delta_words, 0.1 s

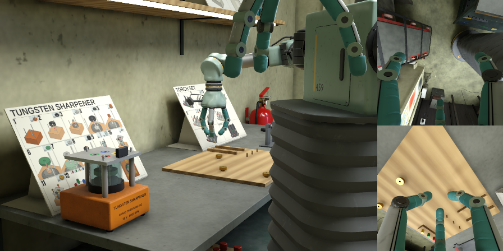R 89 275 1560, 0 100 -1, 22 1 98, 37, tips 0 -27 146, 23 14 147, -23 13 146. L 111 10 519, 0 100 0, -16 0 99, 142, tips 0 82 147, 71 -41 147, -71 -41 147. Base. Camera 397, 0 16 99, 100 0 0

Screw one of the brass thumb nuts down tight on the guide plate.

R right 19 down 19 away 44 ccw 9 tipright 1 open 1i500500500m500500500 L right 0
